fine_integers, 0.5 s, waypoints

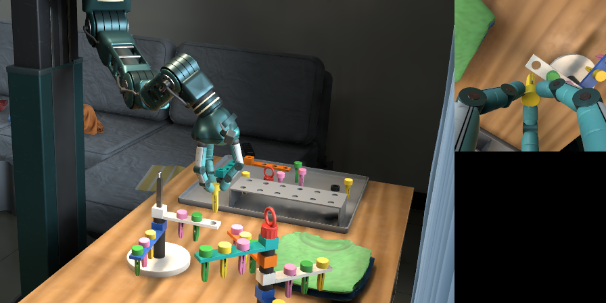R 560 -426 198, 7 -6 -100, -99 -14 -7, 18, tips 0 -16 152, 14 8 152, -17 10 152. Base. Camera 965 -1640 702, -28 90 -32, 95 31 5
56037,-42589,19771,-23609,20620,-1506,1775,0,-1580,15221,1422,821,15200,-1672,965,15191,0,0,0

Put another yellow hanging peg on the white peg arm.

55705,-43805,19709,-23552,20753,-1685,292,0,-772,14874,323,322,14636,-583,272,14605,11,1,5
